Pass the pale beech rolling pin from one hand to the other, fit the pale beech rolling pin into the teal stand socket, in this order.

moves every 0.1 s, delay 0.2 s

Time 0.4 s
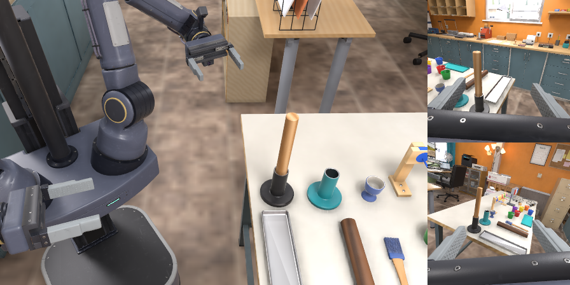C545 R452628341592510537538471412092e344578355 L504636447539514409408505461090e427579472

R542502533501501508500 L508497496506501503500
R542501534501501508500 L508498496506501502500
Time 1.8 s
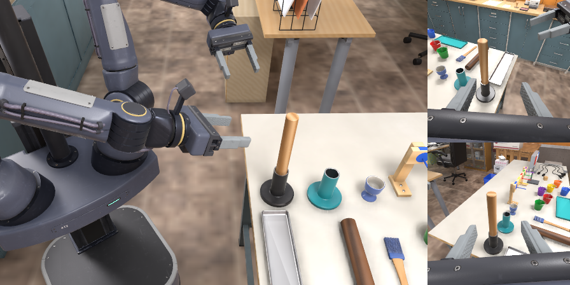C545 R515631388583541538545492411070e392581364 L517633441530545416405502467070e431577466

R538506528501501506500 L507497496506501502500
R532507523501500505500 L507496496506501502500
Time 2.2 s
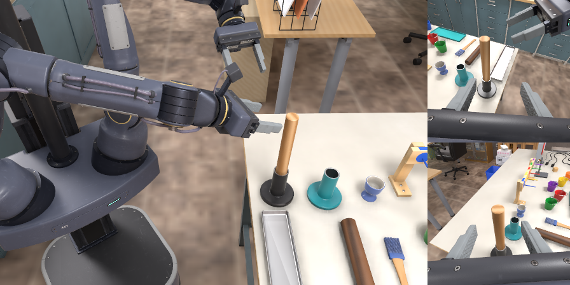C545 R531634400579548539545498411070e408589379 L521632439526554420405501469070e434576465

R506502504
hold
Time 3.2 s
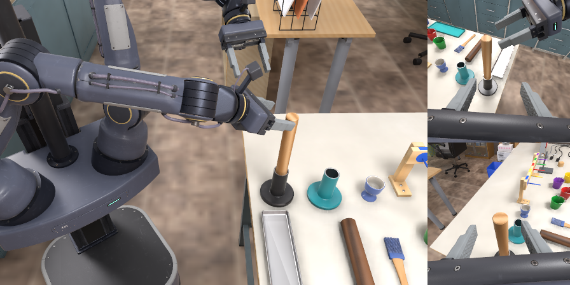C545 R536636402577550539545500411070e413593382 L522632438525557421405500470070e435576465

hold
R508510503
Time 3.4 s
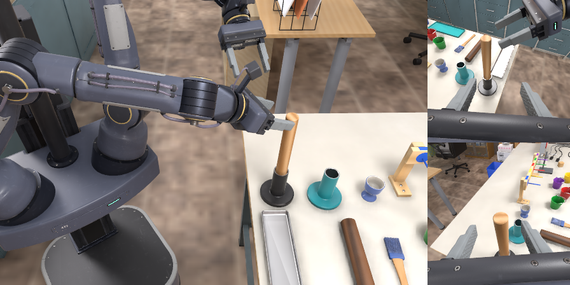C545 R536635402577550539545500411070e413592382 L522632438525557421405500470070e435576465

R516520506
R522528509499501500500
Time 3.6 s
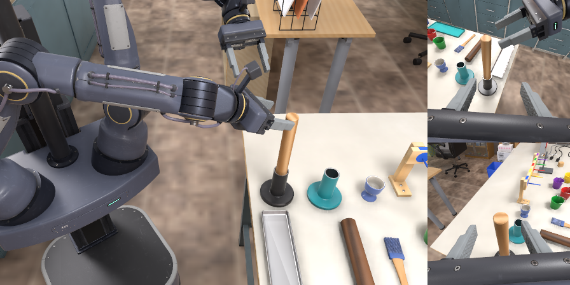C545 R536635403577550539545500411070e414593382 L522632438525557421405500470070e435576465

R522526510
R518522510
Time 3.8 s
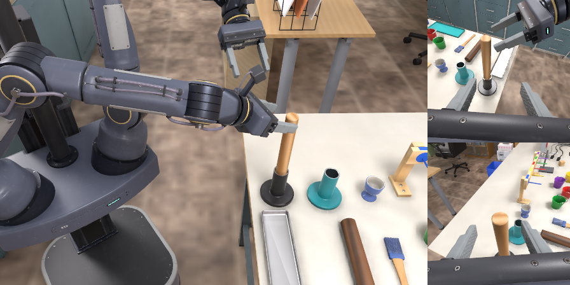C545 R542642404577550539545500411070e419598383 L522632438525557421405500470070e435576465

R512515507
R505507504 L498499500
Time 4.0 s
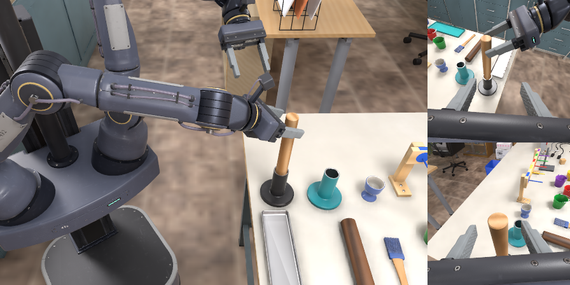C545 R546648407577551538545499410070e423603385 L522632439525557421405500470070e435576465

R501502502
hold
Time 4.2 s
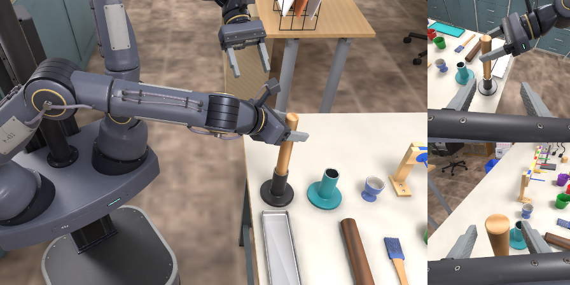C545 R548649408577550538544499410070e425605385 L522632438525557421405500470070e435576465

R498499500500500500460
R498499500500500500460
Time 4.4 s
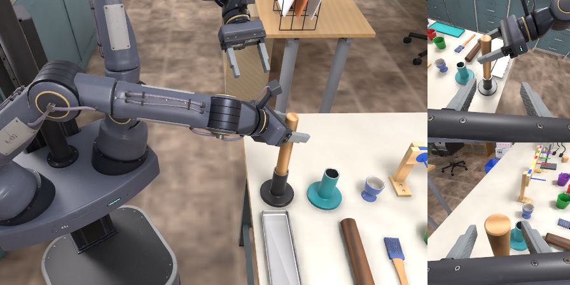C545 R548650408577550538544500410070e425606385 L522632439525557421405500470070e435576465

R499499500500500500460
hold
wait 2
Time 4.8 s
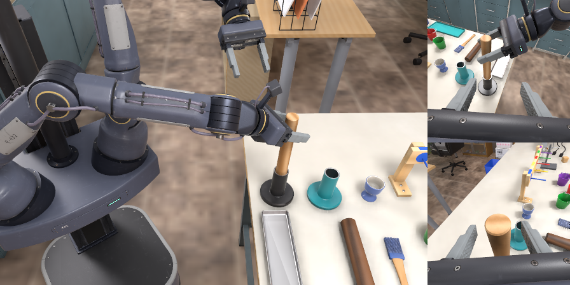C545 R548650408577550538544500410070e425606385 L522632439525557421405500470070e435576465

hold
R498499500500500500460
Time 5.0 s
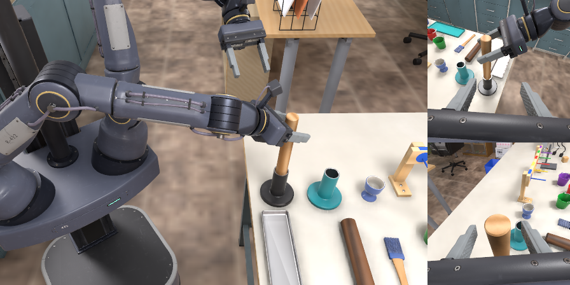C545 R548650408577550538544500410070e425606385 L522632439525557421405500470070e435576465

R498499500500500500460
R498499500500500500464
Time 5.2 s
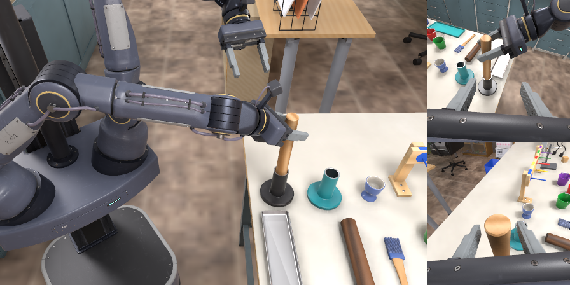C545 R548650408577550538544500410036e425606385 L522632439525557421405500470070e435576465

hold
hold
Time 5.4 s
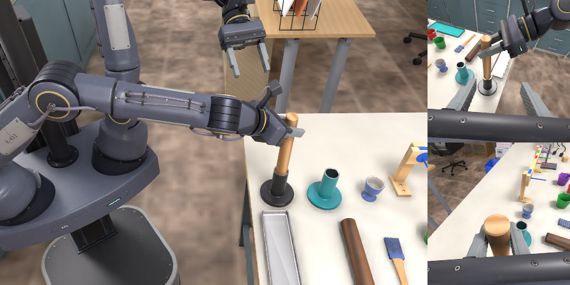C545 R548650408577551538544500410030e425606385 L522632439525557421405500470070e435576465

hold
hold
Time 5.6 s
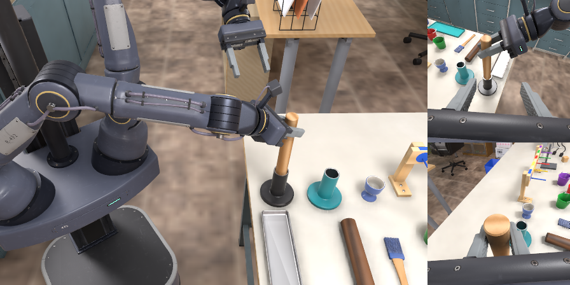C545 R548650408577551538544500410030e425606385 L522632439525557421405500470070e435576465

R499489500
R499479500 L499499499
R498466500500499499500 L501499490
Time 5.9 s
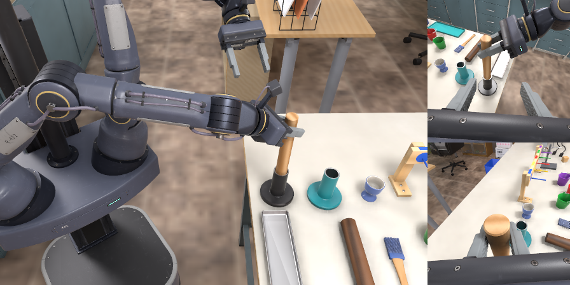C545 R548649408577551538544500410030e425605385 L522632439525557421405500470070e435576465

R498460500 L505499480
R498451500500497499500 L509499469
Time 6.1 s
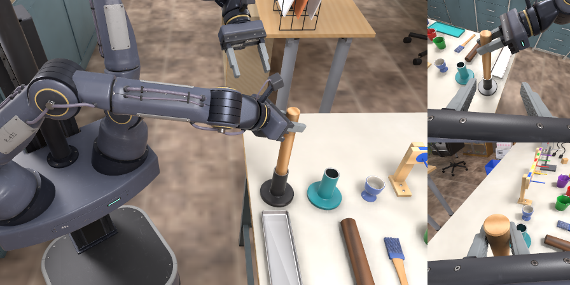C545 R548643408577551539545500411030e424605386 L523632437525557421405500470070e435576465

R497447501500496500500 L511499462
R490451499500495500500 L512499459500499500500
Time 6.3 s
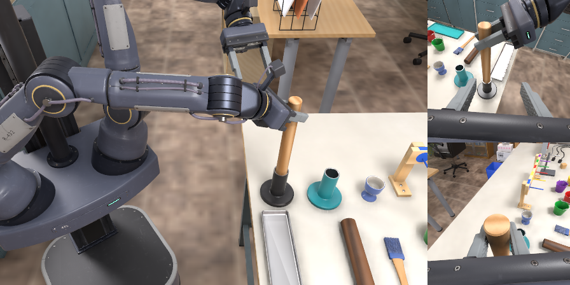C545 R548633408577550540546499411030e424604386 L525632431524557421405500470070e436576465

R482461498500496499500 L511499462
R476475497501497499500 L508499470
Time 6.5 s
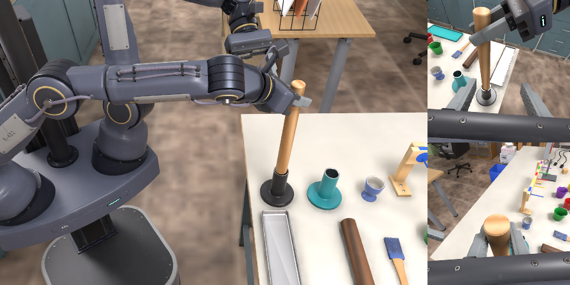C545 R547623408575551542549500413030e425605385 L528632422525557422405500470070e438576465

R475488499500497500500 L505498478
R484496499500498500500e487487502 L502499488
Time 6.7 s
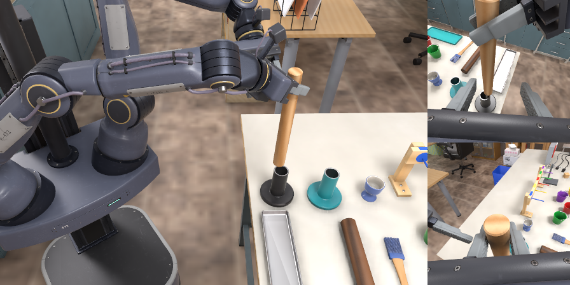C545 R542617407574550544551500414030e421600384 L530632415525557422405500470070e440576465

R493499500e496496503 L500499496
hold
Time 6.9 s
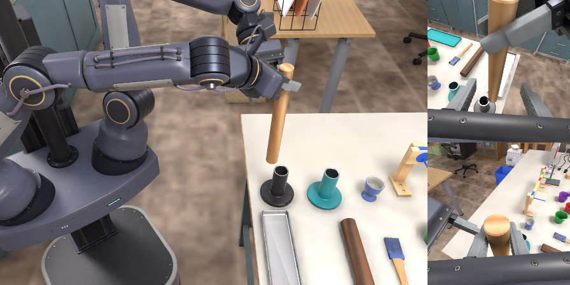C545 R538616407574550545553500415030e417596384 L531632412525557422405500470070e441576465

hold
hold
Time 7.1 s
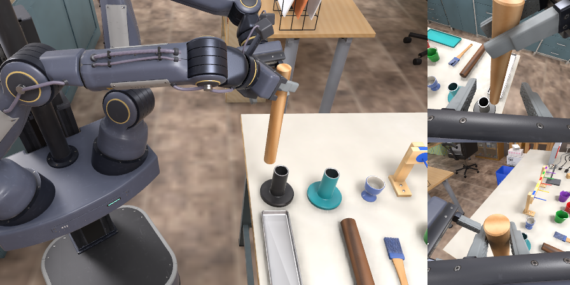C545 R538616407574550546553500415030e417596385 L531632412525557422405500469070e441576465

hold
hold
R498498500
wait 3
R498499500 L501506491501500500500
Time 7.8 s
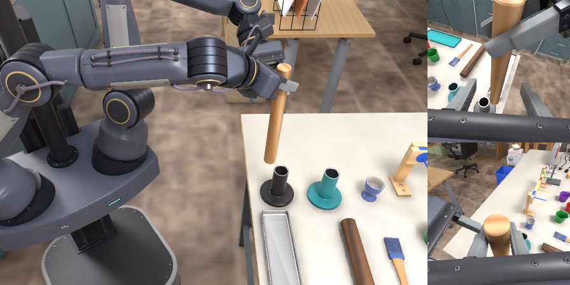C545 R538616407574550546553500415030e417596385 L531632412525557422405500469070e441576465

L504513481
L506517475
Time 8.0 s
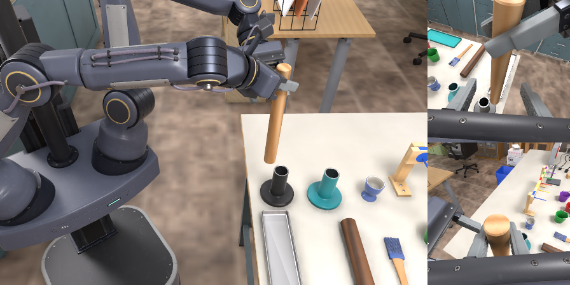C545 R538616407574550545553500415030e417596385 L531633411525557422405500469070e442576465

L507517475500500499500
L505515478
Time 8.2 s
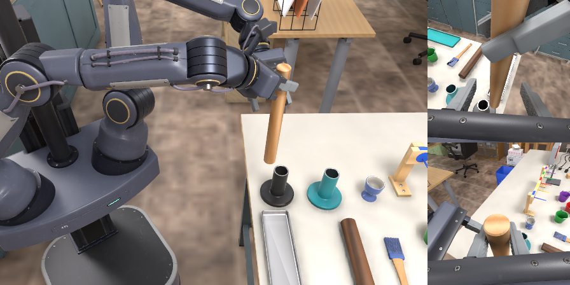C545 R538616407574550545553500415030e417596385 L533636406525558422405500469070e445576464

L503511484
L501505492
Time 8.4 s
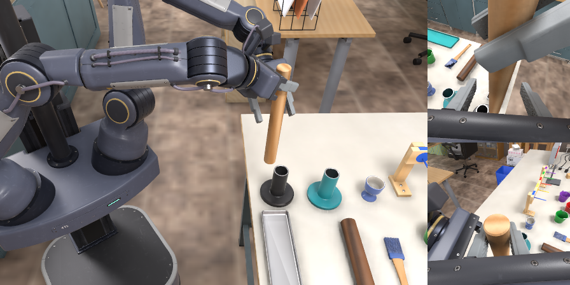C545 R538616407574550546553500415030e417596385 L534641400525558422405500470070e449576463

hold
hold
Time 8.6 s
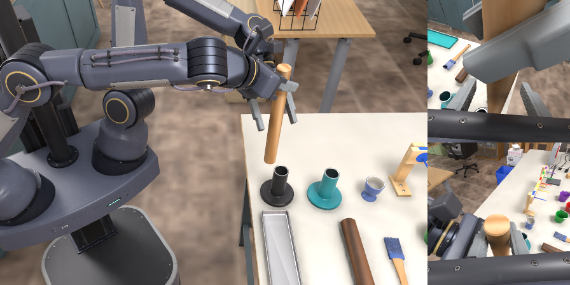C545 R538616407574550546553500415030e417596385 L535642399525558422405501470070e450576463

L499498501500500500460
L499499500500500500460
L499499500500500500460
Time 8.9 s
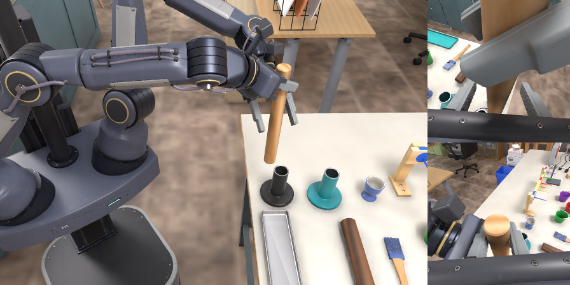C545 R538616407574550546553500415030e417596385 L535642399525558422405501469070e450576463

L498499500
hold
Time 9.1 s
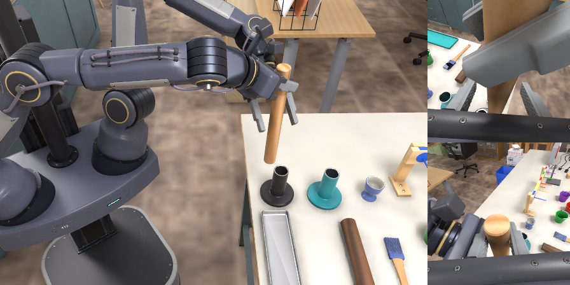C545 R538616407574550546553500415030e417596385 L535642399525558422405501469070e451576463

L498499501500500499460
L498499500500500499460
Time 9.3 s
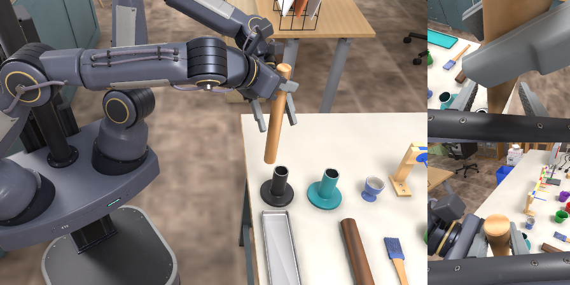C545 R538616407574550546553500415030e417596385 L535642399525558422405500470050e451576463

L498499500500500500470
hold
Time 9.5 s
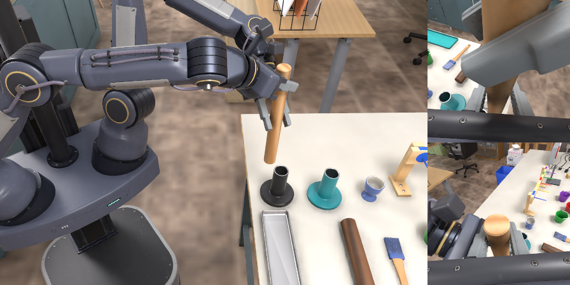C545 R538616407573550546553500415030e417596385 L535642399526558422405501469030e450576463

hold
hold
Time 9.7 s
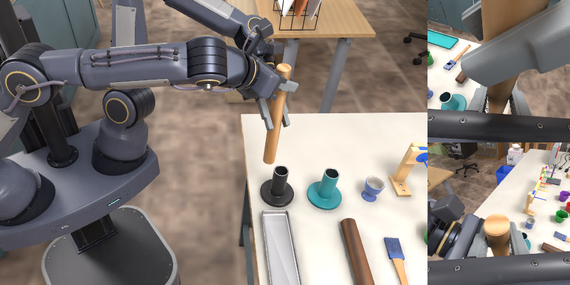C545 R538616407573550545553500415030e417596385 L535642399525558422405501469030e450576463

hold
R499499500500500499527
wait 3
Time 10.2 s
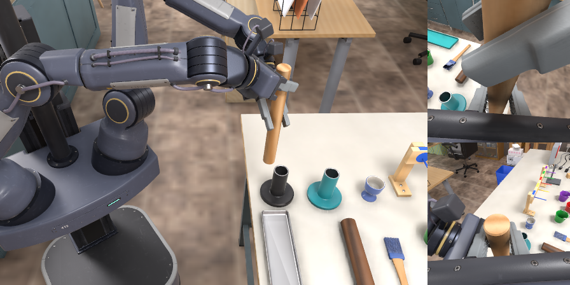C545 R538616407574550546553500415030e417596385 L535642399526558422405501469029e450576463

R498499501500500500500
hold
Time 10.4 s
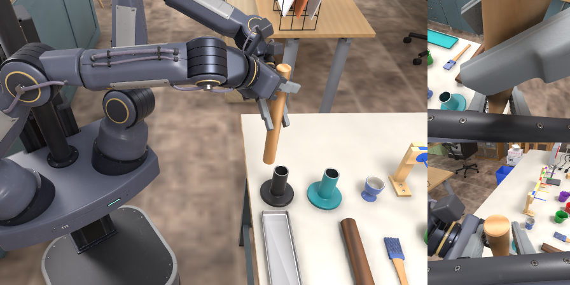C545 R538616407574550546553500415055e417596384 L535642399525558422405501469029e450576463

R494496498
R487492493
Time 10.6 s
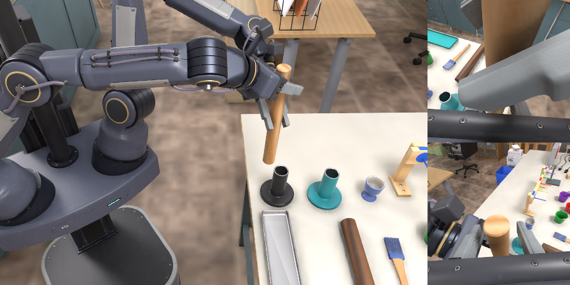C545 R538616407574550546553500415057e417596385 L535642399525558422405501469029e450576463

R479487488500500500513
R473485485
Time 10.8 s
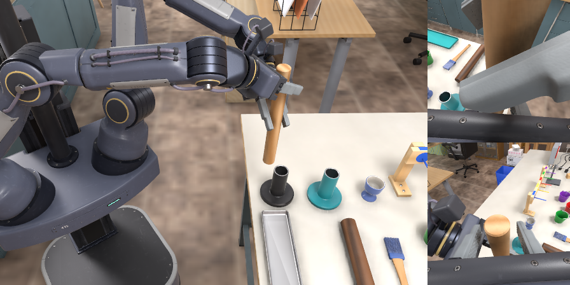C545 R536615406574550545553500415057e415594384 L535642399525558422405501469029e450576463

R469486482 L504498500
R465488480 L513498500500498500500
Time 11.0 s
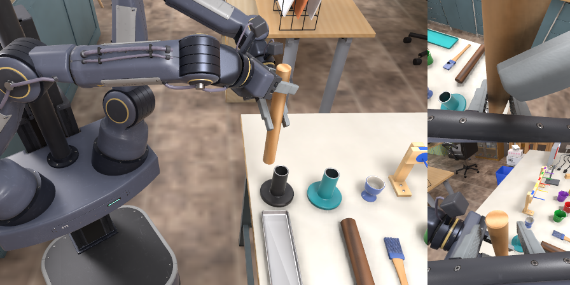C545 R533613403574550546553500415057e410590382 L535642399525558422405501470029e450576463

R466493481 L524499500500496500500
R467496482 L533499500500495500500
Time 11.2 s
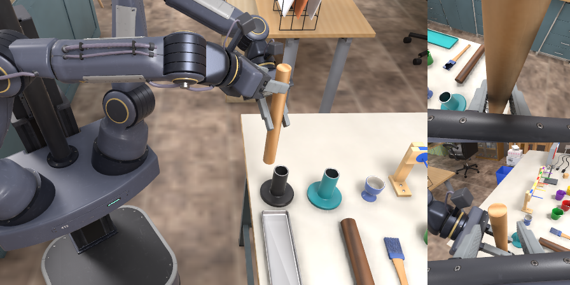C545 R526610399574550545553500415066e403585380 L536642399525558422405501469029e452576462

R473498486 L540499500500495500500
R478499489 L547499500500493500500
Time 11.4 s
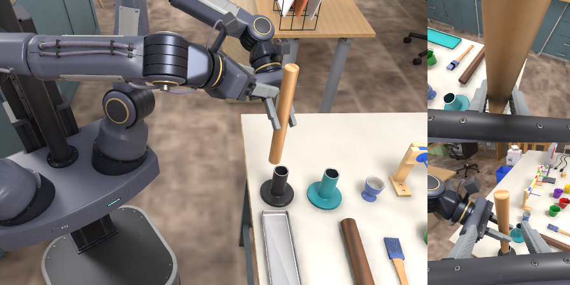C545 R519609395574550545553500415070e396581378 L542642399528558423406500466029e457576460

R486500493 L550499499499492499500
L551499499499492499500
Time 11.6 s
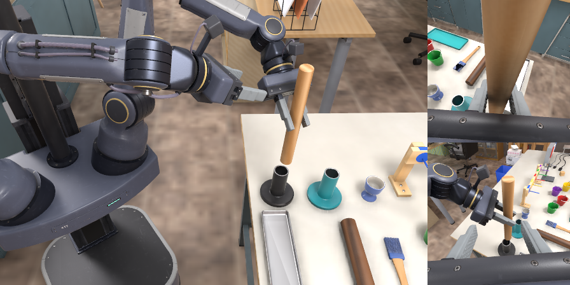C545 R514608393574550545553500415070e392579376 L551642399530558424407500463029e464578457

L546502500500493499500
R498499500 L540506500500494500500
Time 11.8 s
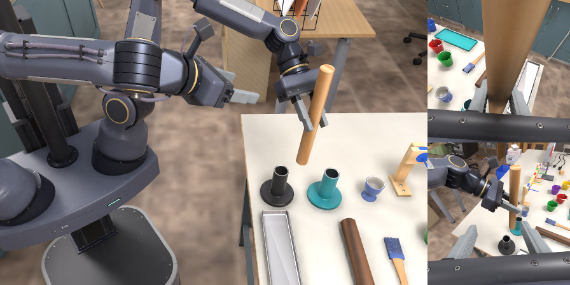C545 R512609391574550546553500415070e391579376 L565642398535558426410500457029e472580453

L529510500500495500500
L517513500500496499500
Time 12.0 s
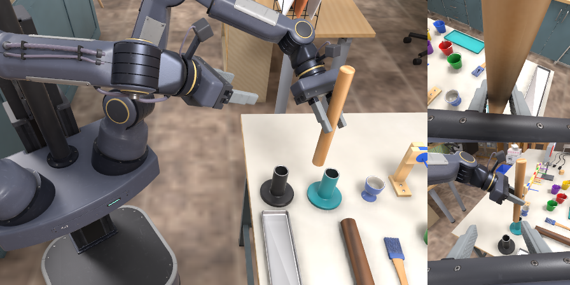C545 R512609391574550545553500415070e391579376 L572643398538558428411500454029e478582450

L507510501500497499500
hold
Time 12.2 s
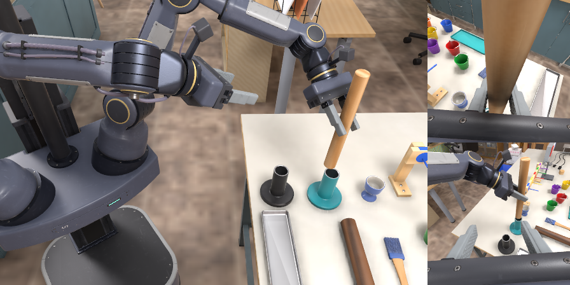C545 R512609391574550545553500415070e391579376 L578646398540558429413500451029e482584449

hold
hold
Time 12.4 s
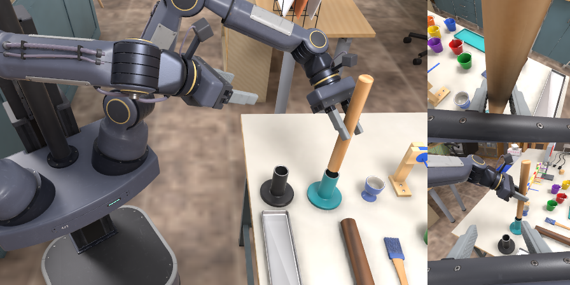C545 R512609391574550545553500415070e391579376 L579648398541558430414500450029e482584448

L498499500
L498500500
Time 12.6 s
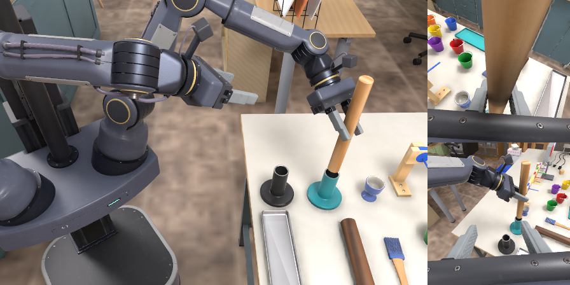C545 R512609391574550546553500415070e391579376 L579648398541558430414500449029e482584448

L499504501
L499509502500501499500
L499512501
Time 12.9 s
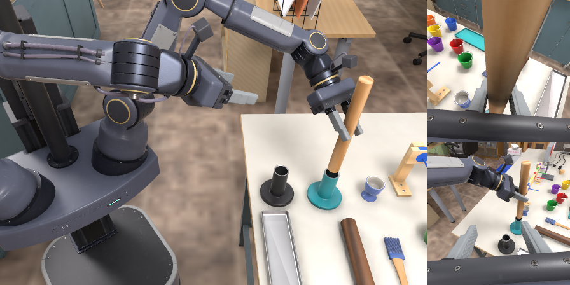C545 R512609391574550546553500415070e391579376 L579648398541558430414500449029e483584448

L499513500
L498515500
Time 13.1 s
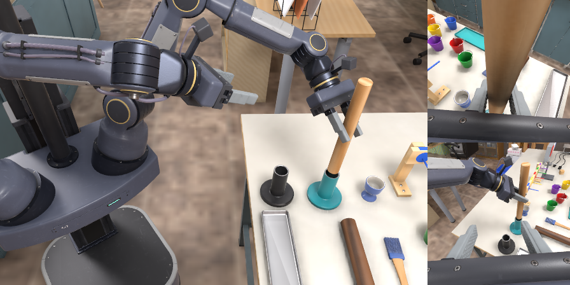C545 R512609391574550546553500415070e391579376 L579651399541558429413501450029e484585448

L498518501
L499527501
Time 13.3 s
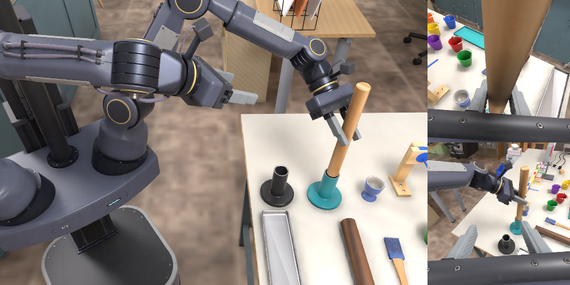C545 R512609391574550546553500415070e391579376 L579654398541557429413501450029e485586448

L499534500
L499534500
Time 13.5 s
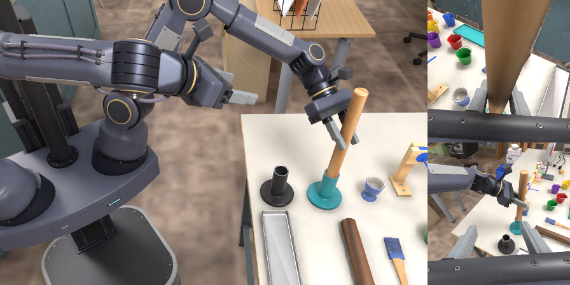C545 R512609391574550546553500415070e391579376 L579659399541557429413501450029e487587448

L498532500
L498524500
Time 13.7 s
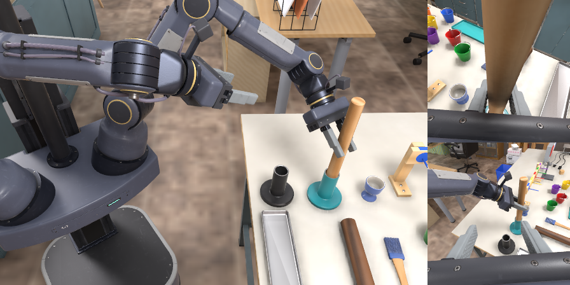C545 R512609391574550546553500415070e391579376 L579668398541557429413501450029e491590447

L498515500
L498506500
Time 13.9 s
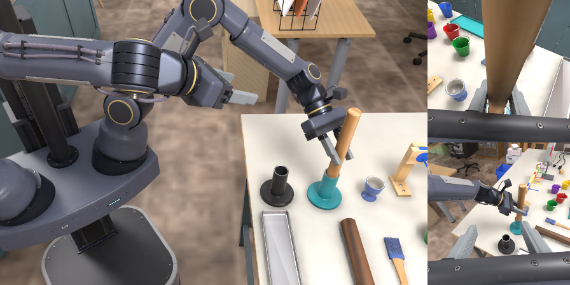C545 R512609391574550546553500415070e391579376 L579674398541557429413501450029e493592447

hold
hold
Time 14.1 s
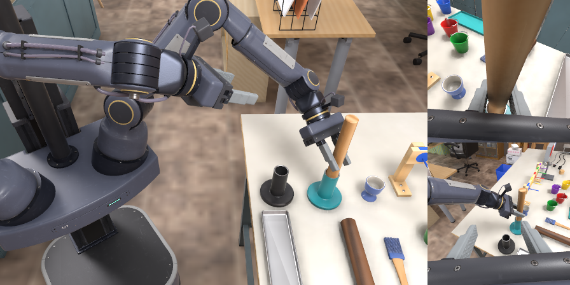C545 R512609391574550546553500415070e391579376 L579675398541557429413501450029e494592447

hold
L499501500500500500540
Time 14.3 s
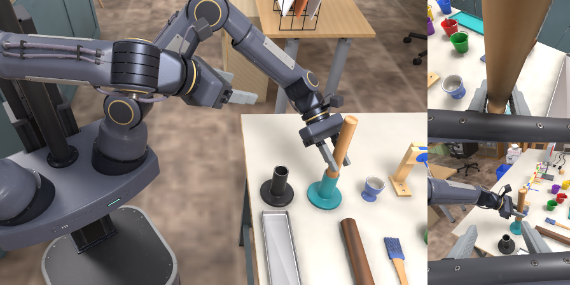C545 R512609391574550546553500415070e391579376 L579675398542557429413501450029e494592447

hold
hold
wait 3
